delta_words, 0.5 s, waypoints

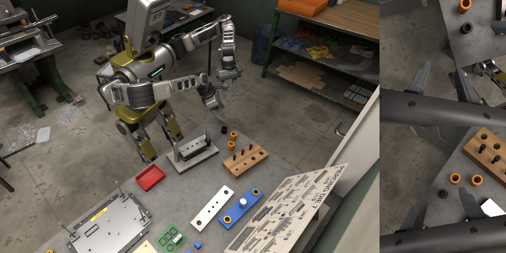R 128 774 825, 53 85 0, 1 0 -100, 56. L 172 773 965, 7 96 -26, -96 -1 -28, 43. Base. Camera 935, -2 73 69, 100 3 0

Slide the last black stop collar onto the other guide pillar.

R right 17 down 95 away 13 cw 3 tipright 1 L right 2 down 19 away 5 ccw 1 B500500500
